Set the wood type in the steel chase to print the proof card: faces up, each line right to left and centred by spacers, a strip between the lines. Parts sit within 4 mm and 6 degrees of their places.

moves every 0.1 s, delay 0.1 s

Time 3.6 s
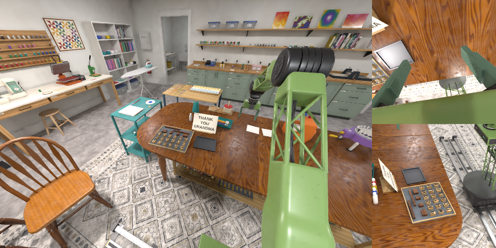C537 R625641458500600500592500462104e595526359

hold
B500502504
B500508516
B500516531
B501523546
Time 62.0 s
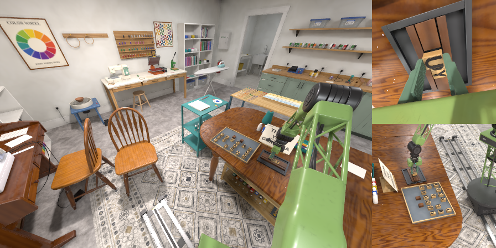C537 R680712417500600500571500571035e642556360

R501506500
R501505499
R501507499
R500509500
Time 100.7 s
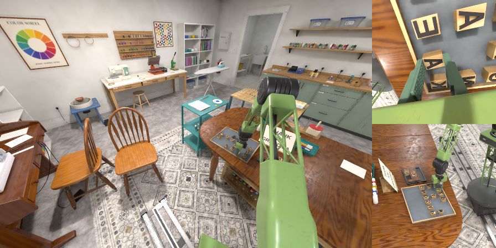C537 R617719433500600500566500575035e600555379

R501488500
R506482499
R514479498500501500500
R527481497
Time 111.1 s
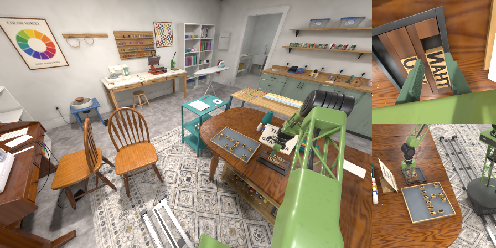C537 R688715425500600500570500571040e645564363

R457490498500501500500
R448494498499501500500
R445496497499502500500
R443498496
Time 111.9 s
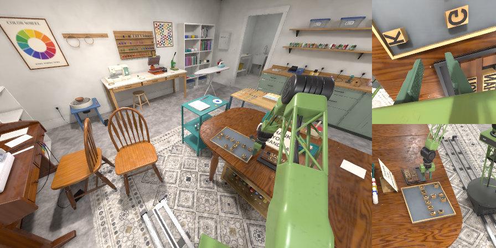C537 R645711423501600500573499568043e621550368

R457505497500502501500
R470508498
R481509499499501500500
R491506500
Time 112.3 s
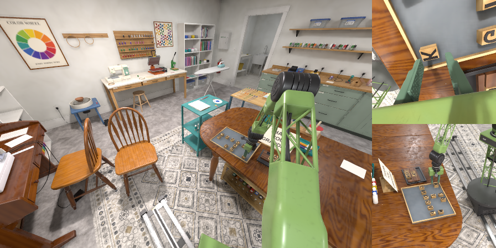C537 R628714422500600500575500566043e610548371

R497502500
hold
hold
R500506500
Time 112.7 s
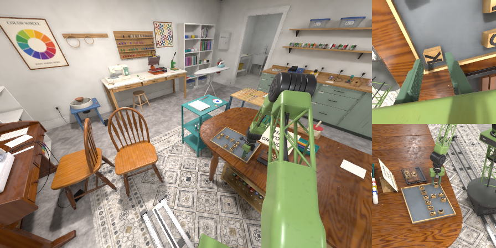C537 R627715422500600500575500566043e608549373

R500511500
R500512500
R500508500
hold
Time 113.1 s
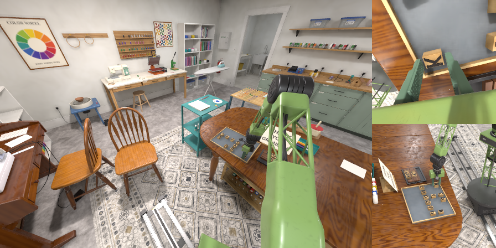C537 R627719422500600500575500566043e609552375

hold
R500500500501500500479
hold
hold
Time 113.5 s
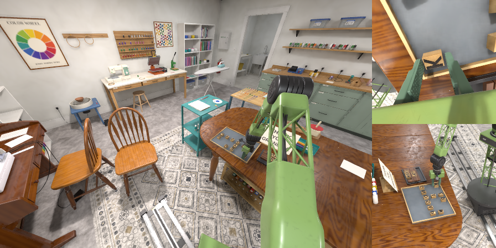C537 R627719422500600500575500566040e609552375

hold
hold
hold
R500499500
R500494500
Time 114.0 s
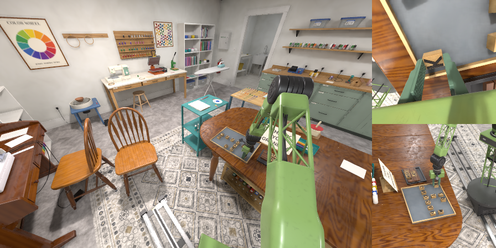C537 R627719422500600500575499566035e609552375

R501488500
R506482500
R514479502500499500500
R528480505
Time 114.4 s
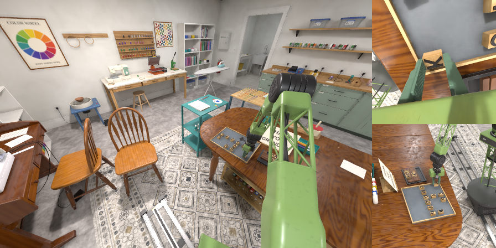C537 R628715422500600500575499566035e609549372

R540485507499498500500
R549491508
R551494508500499500500
R553497508501498500500
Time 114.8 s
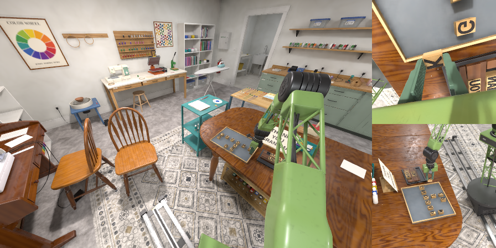C537 R643708425500600499573500568035e617547368

R553499509
R552501509500499500500
R551503509500499499500
R548506508500498499500
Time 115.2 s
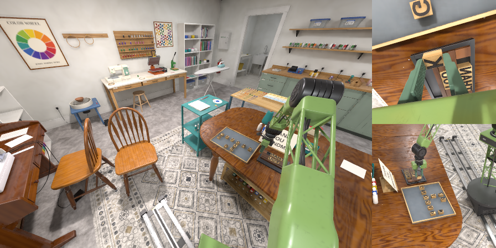C537 R666707428499600500572501569035e631554366

R540508506
R528511504501499500500
R517512503501499500500
R508508502
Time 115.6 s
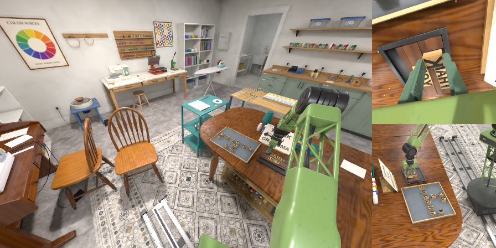C537 R683710431500600500571500571035e640562365

R503503501
hold
hold
R500503500
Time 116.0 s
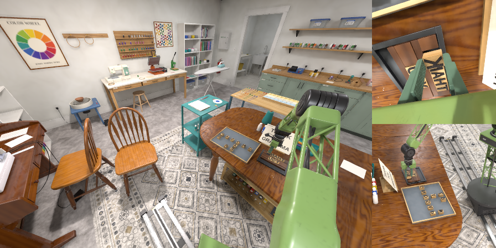C537 R685712431500600500570500571035e642564366

R500505500
R501506499
R501505499
R501504499
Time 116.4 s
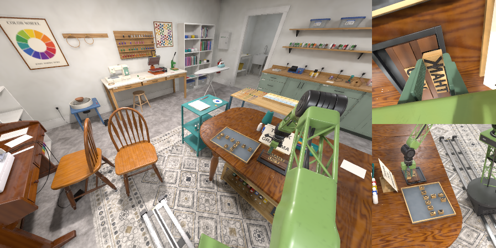C537 R685714431500600500570500571035e643566366

R500504500
R498504499
R497504498
R498506498
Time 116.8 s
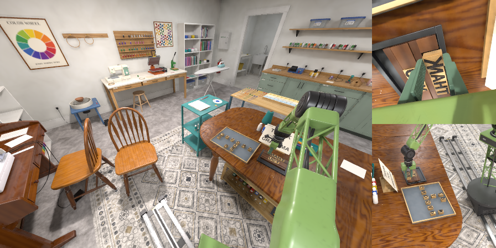C537 R685716431500600500570500571035e643567366

R499508499
R500507500
R500504500
hold
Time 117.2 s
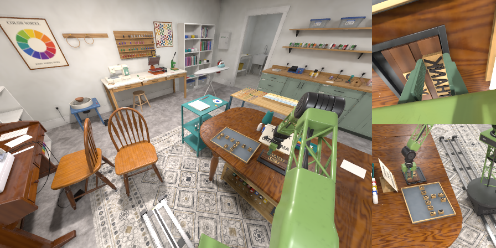C537 R685719430500600500570500571035e643568367

hold
hold
R500500500500500499510
R500500500500500499505
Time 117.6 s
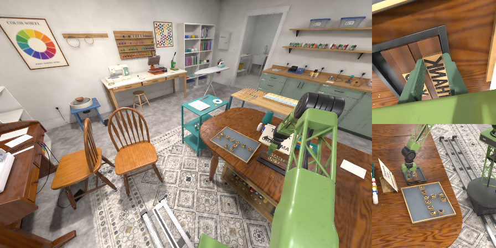C537 R685719430500600500570500571035e643568367

R500500501500500500500
hold
hold
hold
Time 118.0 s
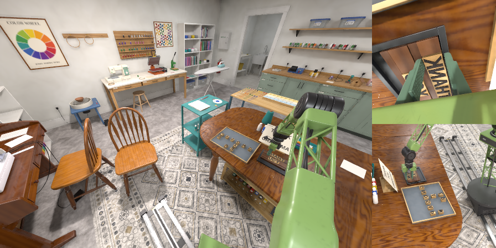C537 R685719431500600500570500571040e643568367

R500497500
R500491500
R497486501500500500503
R490485503
R478488507500501500500
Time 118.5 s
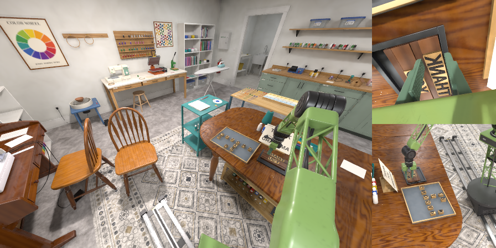C537 R684716431500600500570500571042e642566366

R465490512500502500500
R454493516
R448496518500502500500
R449501518
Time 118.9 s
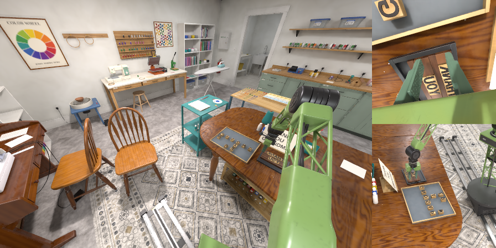C537 R671711435500600500571499570043e633561369

R455504515500502500500
R465506512
R477508508500501501500
R487507505
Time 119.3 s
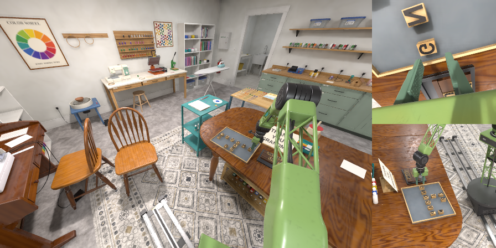C537 R652713442501600500573499568043e621560375

R495504502
R499500500500500500500
hold
hold
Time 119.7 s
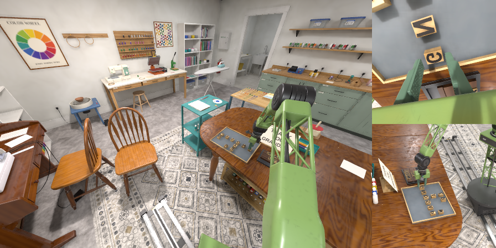C537 R648714443500600500574500568043e619561376

R500507500
R500512500
R501513500
R501507500
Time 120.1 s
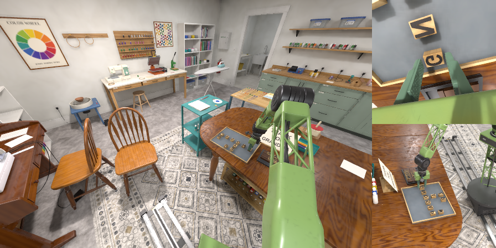C537 R648718443500600500574500568043e619563377

R500503500
hold
R500500500500500500479
hold
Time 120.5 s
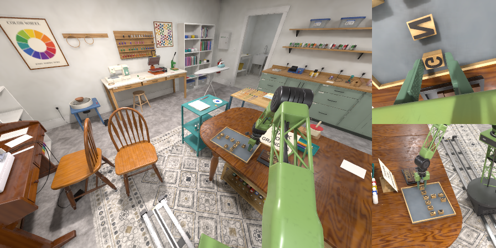C537 R648719443500600500574500568042e620565378

hold
hold
R500499500
R500494500
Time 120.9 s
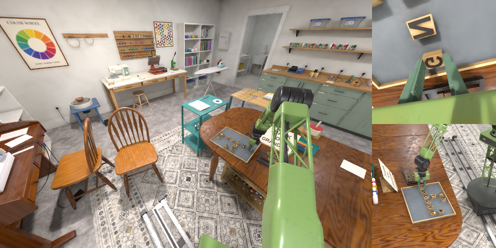C537 R648719443500600500574500568035e620565378

R500488499
R503482495
R508479489
R517481477500499500500
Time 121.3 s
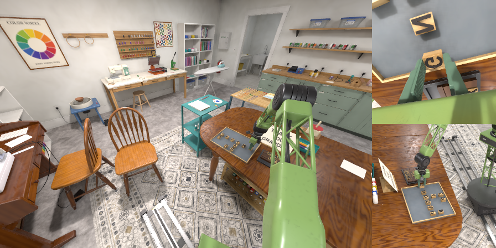C537 R649713442500600500574500568035e619561376

R524485468
R528489462
R529493460499499500500
R530497459
